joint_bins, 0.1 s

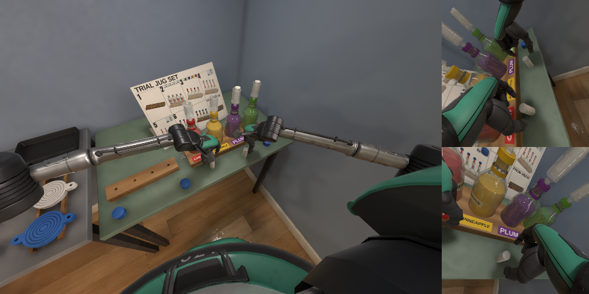R joints 40 63 -60 114 29 -62 63, 477 -243 73, 0 0 -100, 100 -9 0, 34, tips 15 13 124, 15 80 125, 6 44 74, -10 40 66, -21 39 60. L joints 73 24 -96 93 53 -42 26, 458 -75 66, 1 0 -100, -58 82 -1, 34, tips 15 -13 124, 15 -80 125, 6 -44 74, -10 -40 66, -22 -39 60. Torso joints 312. Base. Head -14 48. Camera 103 -20 573, 61 -17 -78, -24 -97 1

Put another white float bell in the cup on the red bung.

128 128 128 127 127 128 128 90 128 128 128 128 128 128 128 128 128 128 128 128 128 128 128 128 128 128 128 128 128 128 91 128 128 128 128 128 128 128 128 128 128 128 128 128 128 128 128 128 128 128 128 128
